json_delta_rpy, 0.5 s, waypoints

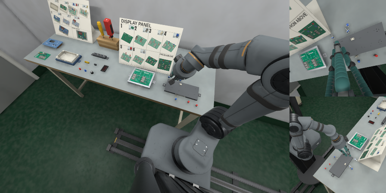R 473 151 96, 42 14 -89, 31 -95 -1, 26. Base. Camera 0 189 635, 44 16 -88, 33 -94 0

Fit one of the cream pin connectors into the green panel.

{"arm": {"position": {"x": 19.1, "y": -59.8, "z": -24.9}, "rotation": {"roll": -12.3, "pitch": 4.9, "yaw": 9.1}}, "base": {"forward": 0.0, "left": -0.6, "turn_left": 0.0}}
